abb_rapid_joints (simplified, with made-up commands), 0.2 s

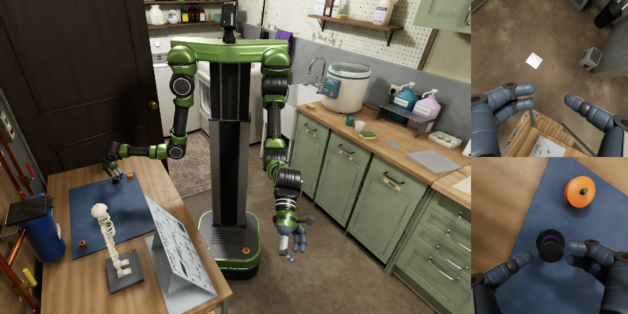R joints 83 4 91 -24 -63 -142, 98 -688 37, -1 1 -100, 45 90 1, 46, tips 0 -32 130, 12 31 131, -12 31 131. L joints 0 45 76 7 -61 140, 843 250 367, 44 30 -85, 82 -52 24, 40, tips 0 29 129, 12 -28 131, -12 -28 130. Torso joints 676. Base. Camera 1363 72 1069, -83 -2 -55, -4 100 2
T_ROB_R: MoveAbsJ [83.0,4.2,91.1,-24.0,-63.2,-142.2], v10, fine, tool0;
T_ROB_R: g_MoveTo 45.5;
T_ROB_R: Set_thumb [0.0,-31.6,129.5];
T_ROB_R: Set_index [11.5,31.0,130.8];
T_ROB_R: Set_middle [-11.5,31.0,130.6];
T_ROB_L: MoveAbsJ [0.1,44.7,76.0,7.2,-60.6,140.4], v10, fine, tool0;
T_ROB_L: g_MoveTo 40.0;
T_ROB_L: Set_thumb [0.0,29.2,129.3];
T_ROB_L: Set_index [11.5,-28.0,130.9];
T_ROB_L: Set_middle [-11.5,-27.9,130.5];
Set_torso [675.9];
Set_base [0.0,0.0,0.0];

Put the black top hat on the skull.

T_ROB_R: MoveAbsJ [83.0,4.2,89.1,-24.5,-61.2,-141.2], v60, fine, tool0;
T_ROB_R: g_MoveTo 23.4;
T_ROB_R: Set_thumb [0.0,-19.4,129.5];
T_ROB_R: Set_index [11.5,18.8,130.8];
T_ROB_R: Set_middle [-11.5,18.9,130.6];
T_ROB_L: g_MoveTo 40.1;
T_ROB_L: Set_thumb [0.0,29.2,129.5];
T_ROB_L: Set_index [11.5,-28.0,130.8];
T_ROB_L: Set_middle [-11.5,-28.0,130.7];
